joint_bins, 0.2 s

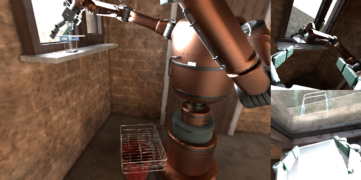R joints 102 76 -87 91 67 -77 -102, 773 -495 1144, 52 -41 -75, -62 -79 0, 115. L joints 59 39 -7 94 -63 71 -27, 545 33 1298, 1 -100 -8, -99 -2 15, 138. Torso joints 343. Camera 885 554 1182, -50 -78 -38, -85 53 2

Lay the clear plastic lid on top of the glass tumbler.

128 128 128 128 128 128 128 254 128 128 128 128 128 128 128 255 128
